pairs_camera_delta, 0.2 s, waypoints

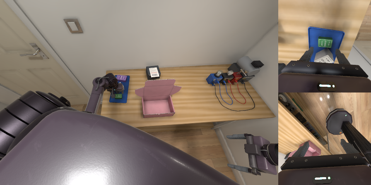R 410 260 465, -32 39 87, -37 79 -49, 110. L -178 -1 851, 0 38 93, -100 0 0, 76. Head 27 58. Camera 807, 0 -53 -85

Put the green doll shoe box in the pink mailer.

R: position x=+0 y=+0 z=+0 rotation rx=+0.0 ry=+0.1 rz=+0.2 | L: position x=+1 y=+18 z=+28 rotation rx=+0.8 ry=+0.3 rz=-0.2 grip=-3 | head pan=-0.2 tilt=+0.0
